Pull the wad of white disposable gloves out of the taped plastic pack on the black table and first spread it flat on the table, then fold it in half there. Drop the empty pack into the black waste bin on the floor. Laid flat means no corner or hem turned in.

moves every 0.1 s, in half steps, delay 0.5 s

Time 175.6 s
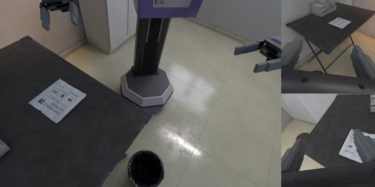C555 R436582376516542411403523493094e493510408 L589576342404526485491521597094e645530428

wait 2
R499504496499502496500
R497510489497504489500
R495520480496508482500e472502494
R491530470495512472500e459502492
R489538463491518462500e446504491
R489546455490522452500e435510488
R491552445485528442500e425514486
R493558438483532430500e415518487
R494562433480538419500e404526490
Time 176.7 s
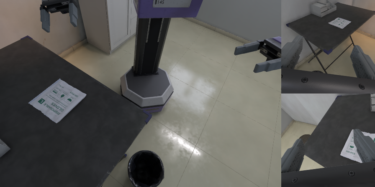C555 R435583375516540410404527495094e491511407 L589576342404526485491521597094e645530428

R496566429476542409500e397532494
R497564425473546401500e391540500
R497562425469552391500e387548504
R496558426467558379500e385554511
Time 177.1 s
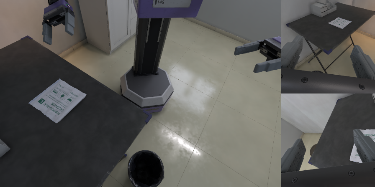C555 R434590368515531406414550503094e481512406 L589576342404526485491521597094e645530428

R493552429461564368500e385564519
R490548435457568361500
R485542442452574355500
R481538452449578349500e393584545
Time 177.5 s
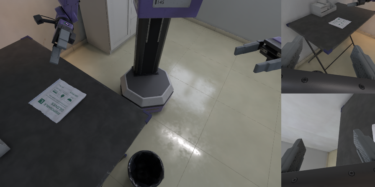C555 R433601356504513401450586509094e464517404 L589576342404526485491521597094e645530428

R475534463445582345500e400590552
R474530473442586342500e410594559
R472524483439590342500e418596568
R473520492441594343500e428598575
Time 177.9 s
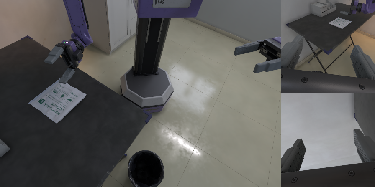C555 R432610344473500404521597494094e445527407 L589576342404526485491521597094e645530428

R474520505446596349500e438600580
R478522518454594355500e449602583
R483522528466590364500
R487516535473584371500e469598583
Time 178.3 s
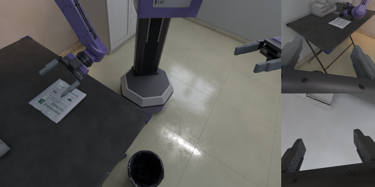C555 R428616336436514425573541445094e428542414 L589576342404526485491521597094e645530428

R491506537477576378500e480592583
R491492537478568385500e489584583
R488478534478562394500e496574579
R484468532478556402500e503568572
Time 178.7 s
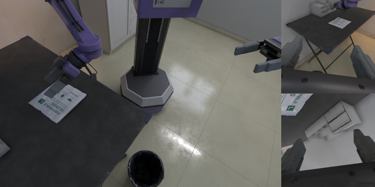C555 R424620336433557453531463412094e417558427 L589576342404526485491521597094e645530428

R481462529477550413500e507560565
R477460528480542425500e510552557
R477460525481534437500e510542548
R477464522485528450500e511534540
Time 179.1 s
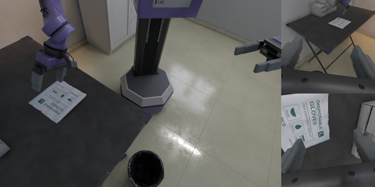C555 R422621342469588465457454422094e413574441 L589576342404526485491521597094e645530428

R481472518487520463500e509526530
R487480513492514474500e505514520
R493490507e503508511
hold
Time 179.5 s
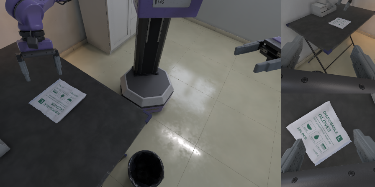C555 R419615347506590457418480446094e413584453 L589576342404526485491521597094e645530427

hold
hold
R500500500
R500508500e500510500 L500508500e500508500
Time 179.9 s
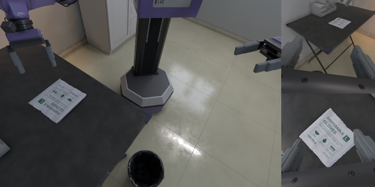C555 R415610350522583448409498459094e415589458 L589575342404526485491521597094e645530427

R500522500e500524500 L500524500e500524500
R500542500e501542501 L500542500e500542500
R500558500e501554501 L500558500e501554499
R500564500e503558503 L500564500e500558497
R500564500e503558503 L500564500e500558497
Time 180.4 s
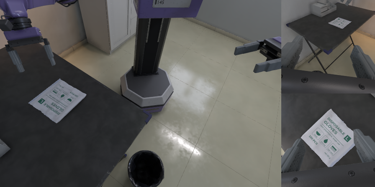C555 R415610351523582448408500460094e415590459 L589576342404526485491521597094e645530428

R500558500e500554503 L500558500e500554500
R500552500e500554500 L500552500e500552500
R500550500e500552500 L500550500e500552500
R500548500e500552500 L500548500e500550500
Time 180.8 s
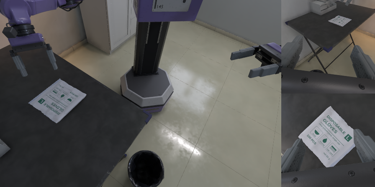C555 R415617351523582448408500460094e415595459 L589583342404526485491521597094e645536427

R500550500e499550501 L500548500e500550500
R500546500e499550501 L500548500e500550503
R500538500e499548499 L501540501e499548504
R500524500 Le500532503
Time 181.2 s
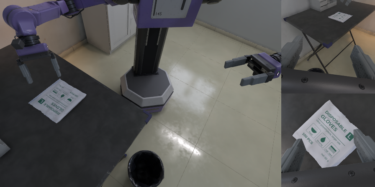C555 R415627351523582448408500460094e415604459 L589593342404526485491521597094e645545427

hold
hold
L500502500
hold
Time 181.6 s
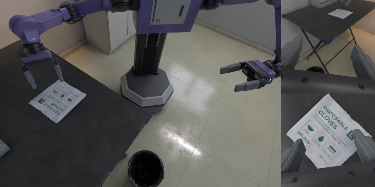C555 R415635351523582448408500460094e415613459 L589601342404526485491521597094e645554427

hold
hold
R503512500500500500460
R506526497500500500460
